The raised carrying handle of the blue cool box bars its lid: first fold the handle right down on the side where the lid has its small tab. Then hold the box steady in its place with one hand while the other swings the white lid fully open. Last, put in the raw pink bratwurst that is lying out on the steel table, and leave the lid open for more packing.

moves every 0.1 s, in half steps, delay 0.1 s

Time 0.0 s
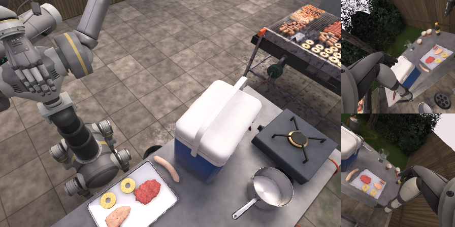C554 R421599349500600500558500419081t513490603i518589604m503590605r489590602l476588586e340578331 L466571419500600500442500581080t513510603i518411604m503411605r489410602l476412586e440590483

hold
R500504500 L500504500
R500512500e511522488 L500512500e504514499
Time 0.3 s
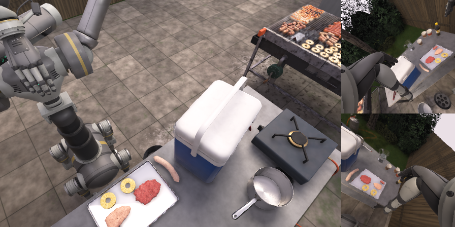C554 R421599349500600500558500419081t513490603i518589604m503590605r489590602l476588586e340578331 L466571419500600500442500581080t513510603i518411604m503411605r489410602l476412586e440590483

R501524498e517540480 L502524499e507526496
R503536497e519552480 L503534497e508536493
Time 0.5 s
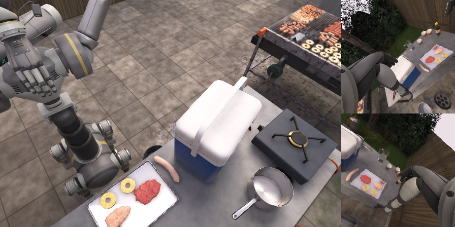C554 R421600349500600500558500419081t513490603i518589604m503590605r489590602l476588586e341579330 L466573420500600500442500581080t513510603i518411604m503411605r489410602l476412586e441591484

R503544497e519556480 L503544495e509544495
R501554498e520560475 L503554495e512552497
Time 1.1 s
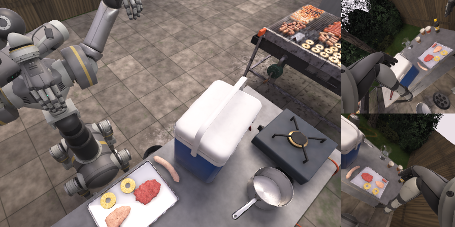C554 R422616348499600501558501419081t513490603i518589604m503590605r489590602l476588586e347597323 L467588418499600501442499581080t513510603i518411604m503411605r489410602l476412586e444606482

R501544498e519550480 L501544496e511548488
R503544497e521550479 L503544495e513548488
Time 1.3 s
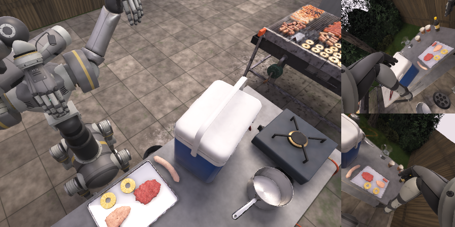C554 R422621348499600501558501419081t513490603i518589604m503590605r489590602l476588586e349603321 L467593418499600501442499581080t513510603i518411604m503411605r489410602l476412586e446611481

R503542497501500502500e521546479 L503540497e513546486
R502540499e521544479 L502538499e513546486
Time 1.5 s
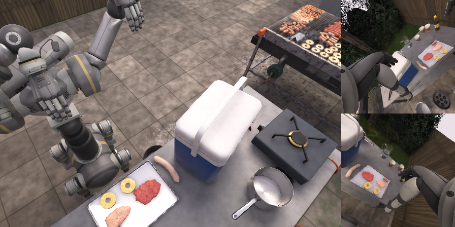C554 R423626347499600501558501419081t513490603i518589604m503590605r489590602l476588586e351608319 L468597417499600501442499581080t513510603i518411604m503411605r489410602l476412586e447617480

R500540500e523546479 L500540500e514548485
R500540500e524546476 L501540498501500502500e514548483
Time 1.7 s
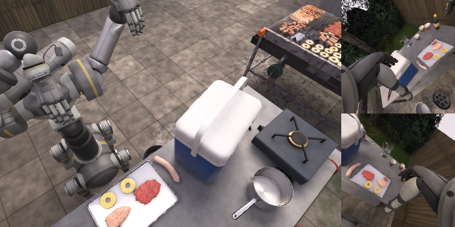C554 R423630347499600502558502419081t513490603i518589604m503590605r489590602l476588586e353613316 L468602417499600501442499581080t513510603i518411604m503411605r489410602l476412586e448622478

R502542499e526546476 L502542499e514548483
R500540500e524542476 L500540500e511550486
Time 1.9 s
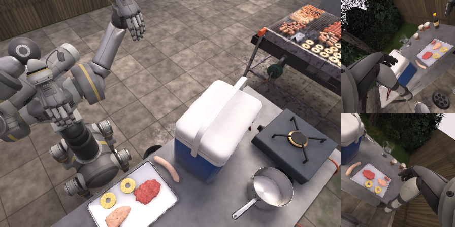C554 R423635347499600501558502419081t513490603i518589604m503590605r489590602l476588586e356618314 L468606417499600502442498581080t513510603i518411604m503411605r489410602l476412586e450627476

R499538502e520536482 L497538503e503546489
R497536503e513530486 L495536504499500498500e491542492
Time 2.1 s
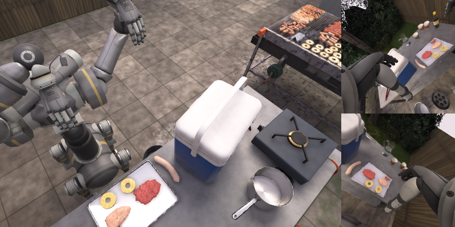C554 R423640347499600502558502419081t513490603i518589604m503590605r489590602l476588586e360625310 L468612417498600501442498581080t513510603i518411604m503411605r489410602l476412586e451635474

R495534506e509526489 L495536506e484542494
R493528506499500498500e508524491 L496530507e481540491
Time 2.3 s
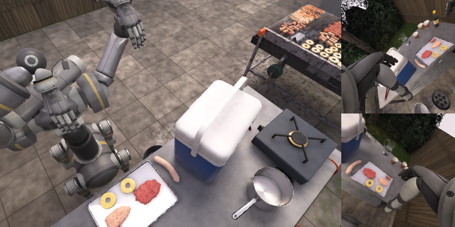C554 R422643347499600501558502419081t513490603i518589604m503590605r489590602l476588586e360626310 L467615417499600501442499581080t513510603i518411604m503411605r489410602l476412586e451638474

R494518508e507518496 L495520510498500501500e482532489
R494506508498500499500 L493508510498500499500e486518496
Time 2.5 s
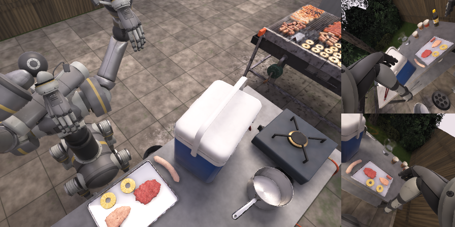C554 R422646348500600501558501419081t513490603i518589604m503590605r489590602l476588586e361630308 L467618418499600501442499581080t513510603i518411604m503411605r489410602l476412586e448644472

R496498507 L492500509
hold
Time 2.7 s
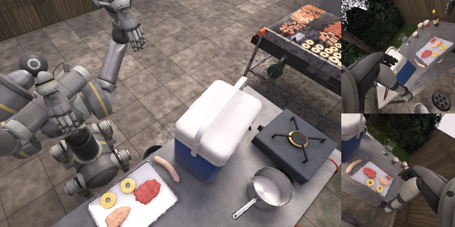C554 R421646349500600500558500419081t513490603i518589604m503590605r489590602l476588586e362630309 L466618419500600500442500581080t513510603i518411604m503411605r489410602l476412586e447644472

hold
hold
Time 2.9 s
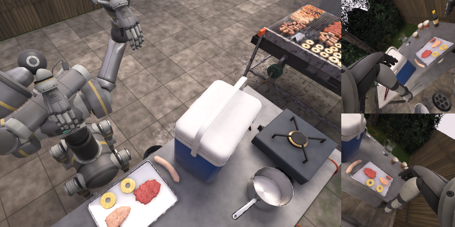C554 R421645350500600500558500419081t513490603i518589604m503590605r489590602l476588586e361629309 L465618420500600499442501581080t513510603i518411604m503411605r489410602l476412586e446644473

L522506491t500499500i500501500m500501500r500501500l500501500
L539510491499498498500t500496501i500504501m500504500r500505500l500503502
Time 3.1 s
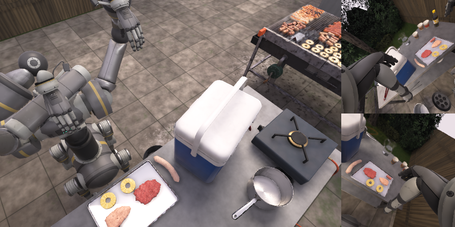C554 R421646349500600500558500419081t513490603i518589604m503590605r489590602l476588586e361629309 L466618419500600500442500581080t513510603i518411604m503411605r489410602l476412586e447644473

L563516486497494497500t500493501i500507501m500508500r500508500l500505503
L583520478498492499500t500491501i500509501m500510500r500510500l500507504
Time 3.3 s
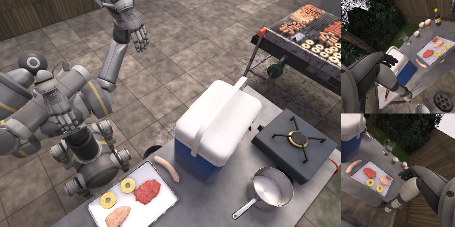C554 R421646349500600500558500419081t513490603i518589604m503590605r489590602l476588586e361629309 L473620418501600499440502580079t513507604i518415605m503415605r490415602l476415587e450645472

L597524474498492499500t500489500i500510500m500511500r500510500l500508504
L601524475497494497500t500496500i500501500m500501500r500505500l500505502
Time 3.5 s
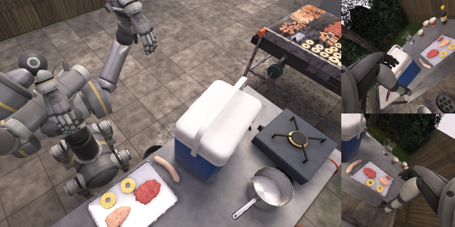C554 R421646349500600500558500419081t513490603i518589604m503590605r489590602l476588586e361630309 L481622416501600498438502579069t513502605i518420606m503420605r490420602l477419589e452646471

L601524475496494495500t500485500i500507500m500503500r500505500l500505502
L601524475496492495500t500499500i500502500m500503500r500502500l500501500
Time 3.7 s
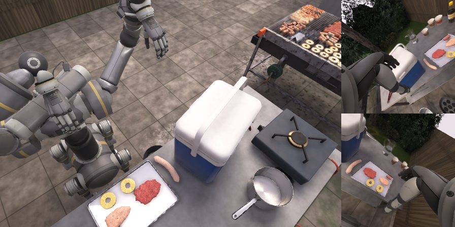C554 R421646349500600500558500419081t513490603i518589604m503590605r489590602l476588586e361630309 L495625412503600497436504577061t513496605i518423606m503422605r490424602l477423591e459648469

L600524473497492497500t500499500i500503500m500505500r500503500l500502501
L600524473497492497500t500494500i500503500
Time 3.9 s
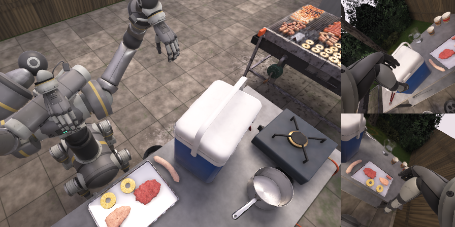C554 R421646349500600500558500419081t513490603i518589604m503590605r489590602l476588586e361630309 L503627410504600496434506575055t513493605i518426606m503425605r490425602l477424591e461648468

L599524475497492497500t501481498i500509500m500504500
L600524477496492495500t500501500i500499500m500501500
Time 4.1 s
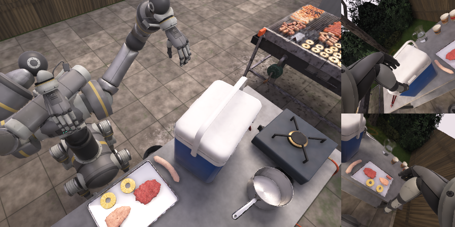C554 R421646349500600500558500419081t513490603i518589604m503590605r489590602l476588586e361630309 L514629407505600495432507573050t513490605i518428606m503427605r490427602l477425592e465648465

L599524475496492495500i500498500
L600524473497492497500
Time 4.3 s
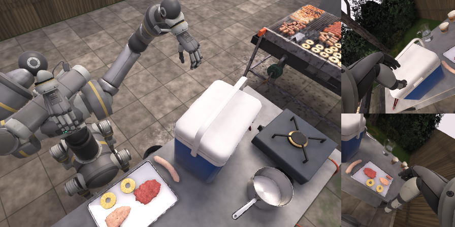C554 R421646349500600500558500419081t513490603i518589604m503590605r489590602l476588586e361630309 L528633404507600494430510571048t513489605i518428606m504428605r490427602l477425592e470648460

L600524473497492497500
L599524475496492495500
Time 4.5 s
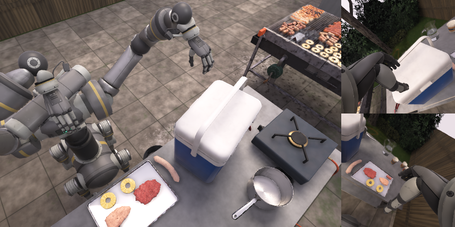C554 R421646349500600500558500419081t513490603i518589604m503590605r489590602l476588586e361630309 L536635402508599493428510569052t513493605i518428606m503427605r490427602l477425592e472648457

L599524475496492495500
L599524475497492497500t500501500
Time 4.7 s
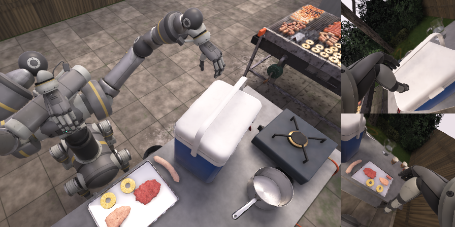C554 R421646349500600500558500419081t513490603i518589604m503590605r489590602l476588586e361630309 L547637399510599492427513567053t513493605i518428606m503427605r490427602l477425592e475647452

L597522474497494497500
L589522476496494495500
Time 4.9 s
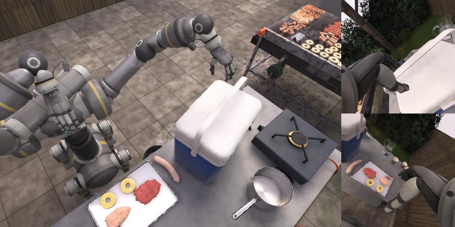C554 R421646349500600500558500419081t513490603i518589604m503590605r489590602l476588586e361630309 L558640397511599491425514564054t513494605i518428606m503427605r490427602l477425592e479646444

L570516482497494497500
L549510490498496499500
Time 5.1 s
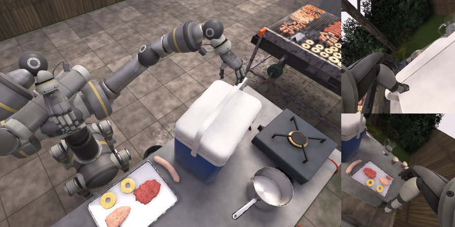C554 R421646349500600500558500419081t513490603i518589604m503590605r489590602l476588586e362630309 L567642394512599490424516563054t513494605i518428606m503427605r490427602l477425592e483646435

L523504493499498498500
L508502498
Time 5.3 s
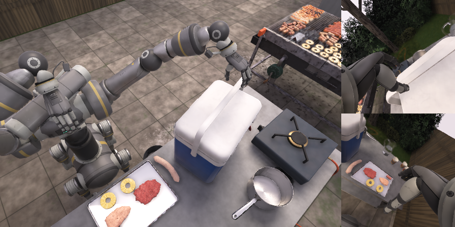C554 R421646349500600500558500419081t513490603i518589604m503590605r489590602l476588586e361630309 L571643393513599490423516562054t513494605i518428606m503427605r490427602l477425592e486646427

hold
hold
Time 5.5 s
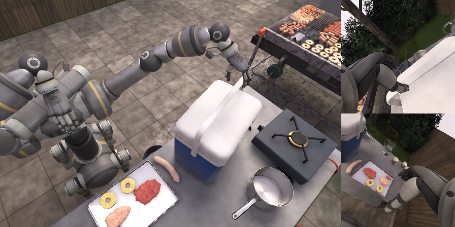C554 R421646349500600500558500419081t513490603i518589604m503590605r489590602l476588586e361630309 L572643393513599490423517562054t513494605i518428606m503427605r490427602l477425592e486646426

L502518499m500501500r500501500l500501500
L502538499t500498500
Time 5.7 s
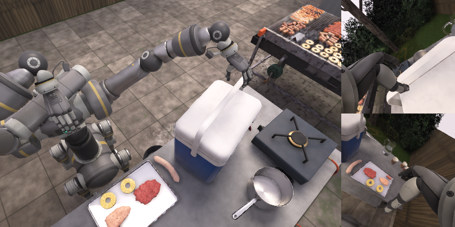C554 R421646349500600500558500419081t513490603i518589604m503590605r489590602l476588586e361630309 L572643393513599490423517562054t513494605i518428606m503427605r490427602l477425592e486646426

L502552501498498501500t501490500i500504500m500503500
L502556501498498499500t500499500i500501500m500502500r500502500l500501500
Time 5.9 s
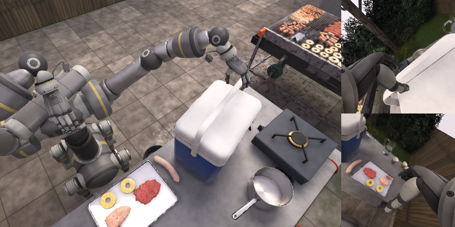C554 R421646349500600500558500419081t513490603i518589604m503590605r489590602l476588586e362630309 L572648393513599490423517561052t513493605i518428606m504428605r490427602l477426592e486648431

L494546508494500495500t500498500i500504500m500505500r500505500l500505500e491530569
L482534516491500490500t499497500i500504500m500505500r500508500l500508500
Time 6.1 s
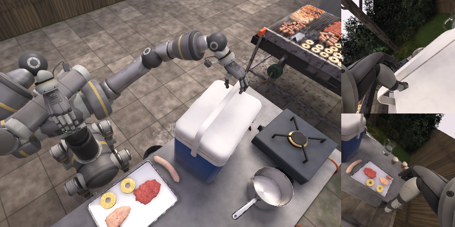C554 R421646349500600500558500419081t513490603i518589604m503590605r489590602l476588586e361630309 L572654393514598489423518561047t513490605i518430606m504430605r490429602l477427592e486651438

L470520525488500487500t500497500m500505500r500505500l500504500
L464512527487500485500t500497500i500505500m500501500r500505500l500504500
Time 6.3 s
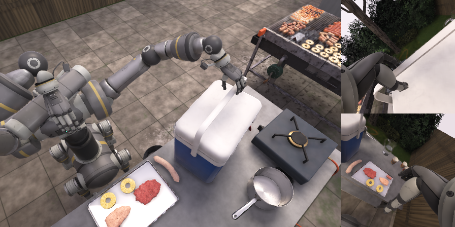C554 R421646349500600500558500419081t513490603i518589604m503590605r489590602l476588586e361630309 L570657395518597485423524560042t513488605i518433606m504433605r490433602l477433592e485655447

L466510527489500484500t500496500i500505500m500499500r500504500l500503500e501582562
L468512526490500486500e514608542
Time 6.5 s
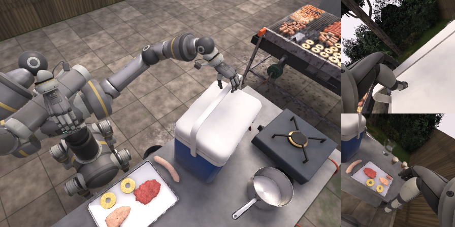C554 R421646349500600500558500419081t513490603i518589604m503590605r489590602l476588586e361630309 L566658398524595481425531558039t513487605i518435606m504434605r490436602l477434592e483662456

L470514525490502486500t500491498i500505499m500505499e534636509
Re500500500 L474510518490502486500t501480495i500511498m500509499e555648459
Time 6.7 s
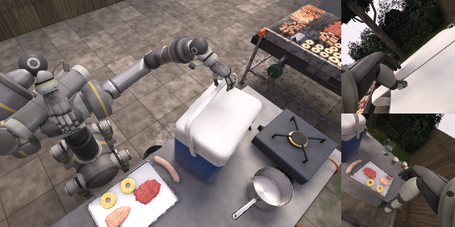C554 R421646349500600500558500419081t513490603i518589604m503590605r489590602l476588586e362630309 L563659401529593477427537557036t513484605i518438606m504434605r490438602l477436592e485674461

L476508511490500488500t502474491i500514496m500511498r500505500l500506500e562638413
L475510516493500490500t500506501i500497500m500500501r499500500l500501500e544604414
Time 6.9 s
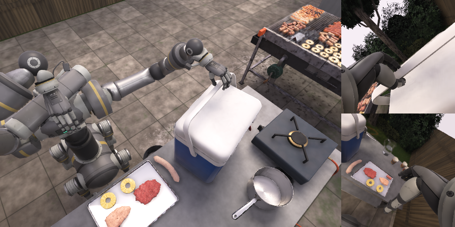C554 R421646349500600500558500419081t513490603i518589604m503590605r489590602l476588586e361630309 L560661402535589472430545555013t513470602i518446604m504442604r490439602l477437592e494698451

L469514524490500488500t500516503i500492501m500497501r500499500l500499500e519586438
L460522533487500483500t501519504i500491502e504588455
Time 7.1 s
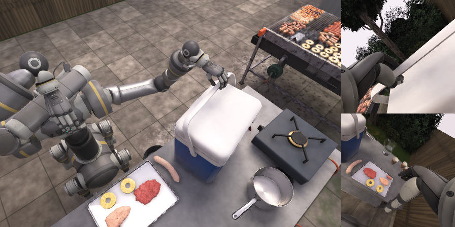C554 R421646349500600500558500419081t513490603i518589604m503590605r489590602l476588586e361629309 L557662404540586468433551554025t512478604i518441605m504440605r489439602l477438592e497707444

L459536537484500480500i500497501
L463544536484500480500
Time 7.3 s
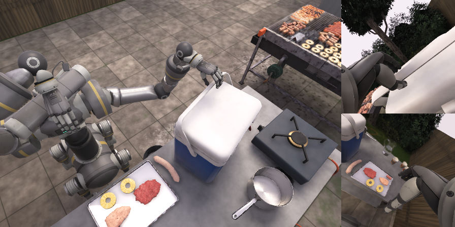C554 R421646349500600500558500419081t513490603i518589604m503590605r489590602l476588586e361629309 L553664407545582464436557551035t512486605i518438605m504439605r490438602l477437592e497712441

R507504496499496498500e494498500 L464546533484500480500t501500500
R513510496498492494500e493500496 L465546531484500480500t500498500
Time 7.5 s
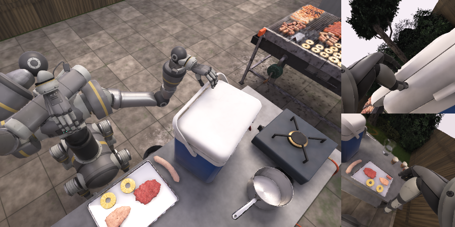C554 R422646349500600500558500419081t513490603i518589604m503590605r489590602l476588586e361630309 L550668410551575459441566547038t513489605i518438606m504439605r490438602l477436592e495723436

R529520494497486490500e499512484 L467550528483500478500t500496499
R549532488496478487500 L470554525483500478500t499496499
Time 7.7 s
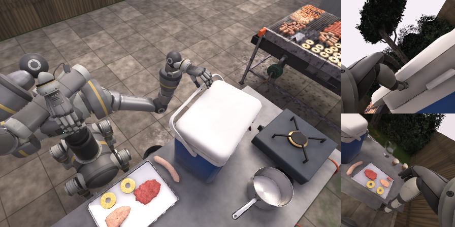C554 R423647348503600499561498421081t513490603i518589604m503590605r489590602l476588586e360629309 L546673413557568454446573542037t513488605i518438606m504439605r490438602l477436592e493732431

R558538483497472482500 L475556522484500480500t499495499
R558538485496470480500 L476554519484500480500
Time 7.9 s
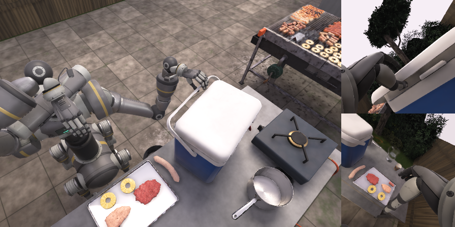C554 R430651347508600498568493427081t513490603i518589604m503590605r489590602l476588586e362632306 L543679416563560450453580537035t513486605i518438606m504439605r490438602l477436592e489741425

R559540489496470478500 L478554517483500478500t499496500
R562542490496470478500 L483556513483500478500
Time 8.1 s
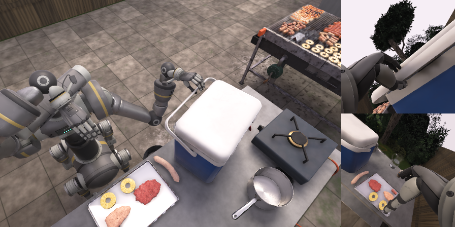C554 R436655345516599498575487436081t513490603i518589604m503590605r489590602l476588586e364636301 L541684418567551446460586531033t513484604i518438606m504439605r490438602l477436592e485748420

R561544488496470480500 L488556510486500479500t499497500
R558544491494470481500 L492550507487500483500e460534449
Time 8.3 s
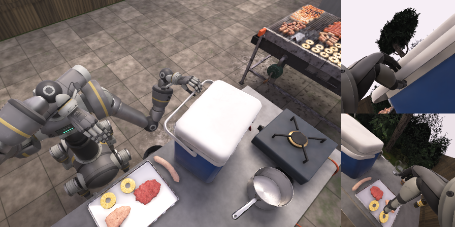C554 R443660344524597499581480445081t513490603i518589604m503590605r489590602l476588586e366641297 L539690419571542443467591525032t513483605i518438606m504439605r490438602l477436592e480754413

R557544494494470479500 L493546506487500485500e465526452
R557544496496470478500 L495544506487500485500e468522455
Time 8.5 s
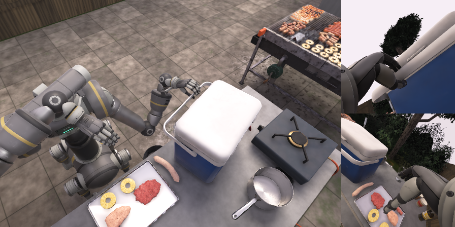C554 R450665344531595500585472455081t513490603i518589604m503590605r489590602l476588586e368647293 L538695419574534442473594521031t512482605i518438606m504439605r490438602l477436592e475758408

R557546496496470480500 L499542502489500484500
R556544498496470480500 L500540500490500486500
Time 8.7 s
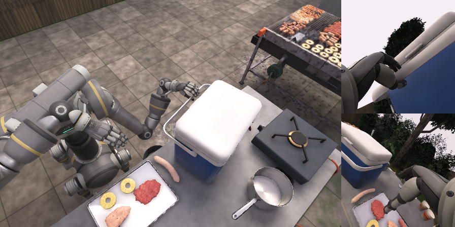C554 R456670343538592503587465465081t513490603i518589604m503590605r489590602l476588586e370653290 L538700420576527440479596516031t512482605i518438606m504439605r490438602l477436592e472760403

R554544501496470478500 L495536504491500490500t500499499
R553546503496470478500 L487530506494500493500
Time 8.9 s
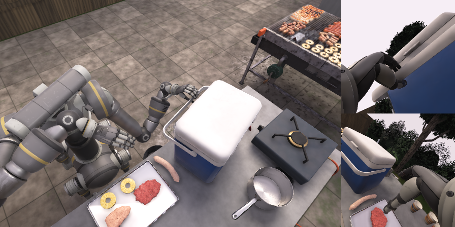C554 R463674343544589506588458476081t513490603i518589604m503590605r489590602l476588586e372660287 L538704420577521439483598512031t512482605i518438606m504439605r490438602l477436592e469762399

R553546503496470480500 L474516512496500495500
R552546506496470480500 L458498519t500501500
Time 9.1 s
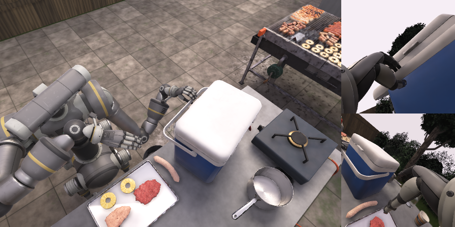C554 R469679344550586510586451487081t513490603i518589604m503590605r489590602l476588586e374667284 L536707421577518439486598511030t513481604i518438606m504439605r490438602l477436592e466764397

R551548510494470479500 L451478510t500500501i500502500m500501500r500502500l500502500e497504503
R551548512494468479500 L457458490t501493499i500505499m500502499e505496496
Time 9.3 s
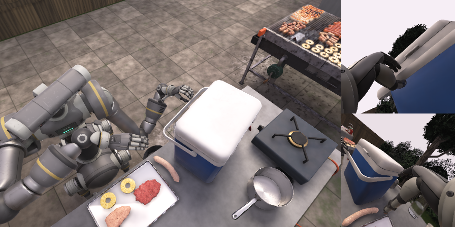C554 R475684345555582514583444497081t513490603i518589604m503590605r489590602l476588586e376675283 L531706423578517439486599510030t513482604i518438606m504439605r490438602l477436592e464765398

R551548512496468480500 L468444470t500499500i500502500m500501500e510490491
R550550513496470480500 L476440459e513488488
